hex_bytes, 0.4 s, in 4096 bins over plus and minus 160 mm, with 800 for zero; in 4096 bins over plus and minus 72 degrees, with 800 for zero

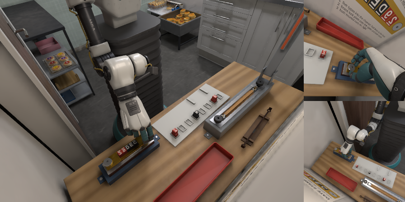R -61 473 296, 2 100 -4, 40 -4 -92, 25, tips 14 28 124, 23 71 125, 6 65 125, -10 42 56, -22 41 51. Base. Camera 551, -6 73 68, 100 8 0

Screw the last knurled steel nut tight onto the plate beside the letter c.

7F680480480280F67BA9D8067EA7FF8007CF8007FF8197FF8017EF8477F77F7833800800800
